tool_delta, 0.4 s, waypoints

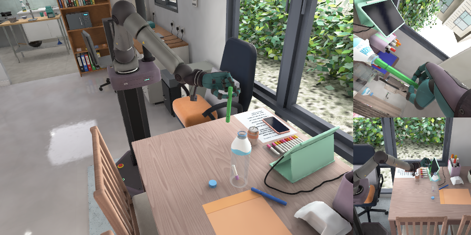R 159 390 735, 25 8 -96, 97 -1 25, 3, tips 18 33 106, 18 58 108, 7 45 63, -10 43 56, -22 42 51. Camera 780, -4 53 85, 100 8 0

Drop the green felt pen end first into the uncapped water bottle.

R485530550501492500497t500505498i501494497m500499501r500500500l501499501
